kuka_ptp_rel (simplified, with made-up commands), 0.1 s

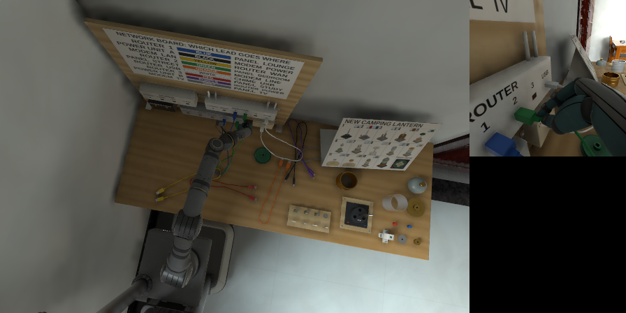R joints 9 41 4 75 100 -33 -27, 705 -159 198, 77 1 -64, 8 -99 7, 0, tips 9 41 101, 17 40 103, 6 38 53. Torso joints 505. Base. Camera 323 -166 1356, 19 2 -98, 18 -98 1

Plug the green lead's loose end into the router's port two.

PTP_REL {A1 0.04, A2 0.18, A3 0.06, A4 -0.27, A5 0.11, A6 -0.04, A7 -0.20}
